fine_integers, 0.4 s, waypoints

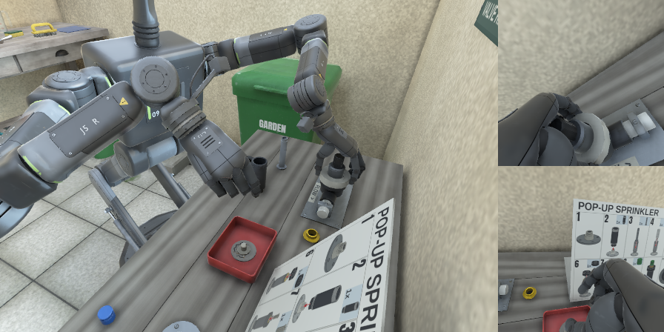R 515 -135 191, 11 41 -90, 97 -26 0, 24, tips 15 20 124, 16 74 125, 7 44 74, -10 40 66, -22 39 59. L 577 149 79, -1 0 -100, -94 -35 1, 67, tips 15 -7 125, 21 -89 125, 4 -89 125, -12 -83 122, -27 -84 109. Base. Camera 769 -434 511, -52 63 -58, 76 65 2
51527,-13518,19073,-22443,-17260,-5046,2437,1532,1964,12419,1555,7403,12542,662,4399,7401,-991,4024,6580,-2157,3871,5938,57695,14946,7891,25731,-17941,-133,6724,1460,-670,12452,2086,-8937,12516,368,-8852,12517,-1248,-8263,12200,-2748,-8385,10947,0,0,0

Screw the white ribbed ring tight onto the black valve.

51511,-13505,19070,-22454,-17260,-5050,2417,1540,1965,12420,1558,7327,12538,663,4401,7413,-996,4020,6570,-2110,3919,5911,57761,15011,7881,16975,-26380,-43,5240,1826,-5047,11435,2010,-6241,12219,447,-7369,12323,-1251,-8234,12199,-2751,-8388,10944,1,1,-2
